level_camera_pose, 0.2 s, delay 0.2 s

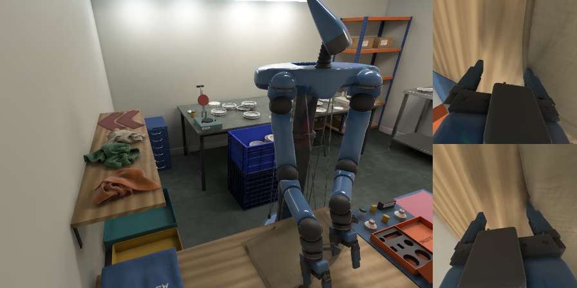R 341 836 530, 13 93 -35, -33 37 87, 90. L 502 835 655, 13 93 -35, -32 38 87, 90. Base. Camera 1676, -1 44 90, 100 2 0
R585709383513593465467537587090 L625709414513593465468538587090 B500500500

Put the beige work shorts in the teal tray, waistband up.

R585707383513593466463537585084 L625707414513593466464536586084
